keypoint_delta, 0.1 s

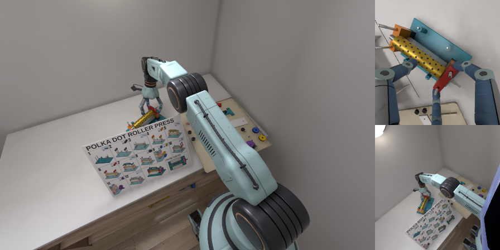R -218 631 566, -18 95 -25, 54 30 78, 80, tips 0 -53 146, 37 23 147, -42 21 147. Base. Head -26 54. Camera 732, 0 81 58, 100 0 0

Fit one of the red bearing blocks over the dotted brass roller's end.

R501500498508504511492496487t500499500i499499501m502500500 B500500500
